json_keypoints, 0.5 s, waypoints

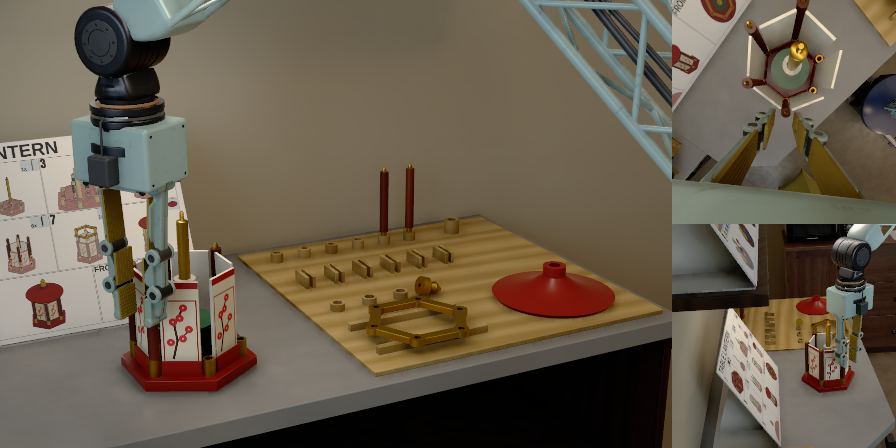R 729 502 131, 1 0 -100, -83 -56 0, 36. Camera -580 852 675, 86 -41 -31, -44 -90 0
{"arm": {"points": [727.9, 501.7, 250.6, 751.7, 517.4, 130.7, 705.3, 485.9, 130.5]}}

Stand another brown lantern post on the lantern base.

{"arm": {"points": [644.6, 454.3, 290.9, 667.7, 470.3, 170.9, 621.9, 438.0, 170.9]}}
